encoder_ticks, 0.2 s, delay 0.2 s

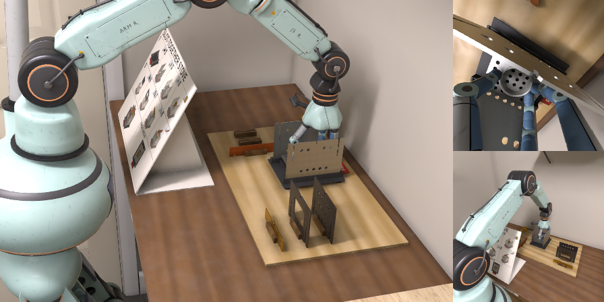R joints 7 50 75 1 50 -3, 589 -70 878, -3 1 -100, 100 -8 -3, 37, tips 0 -58 149, 9 7 147, -8 6 147. Torso joints 302. Base. Camera -74 -1288 1697, 28 81 -51, 95 -32 1
2125,2616,2906,2065,2620,2014,37,0,-58,149,9,7,147,-8,6,147,302,0,0,2048

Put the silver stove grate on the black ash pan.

2125,2617,2905,2066,2620,2013,48,0,-71,147,13,5,147,-10,6,147,302,0,0,2048
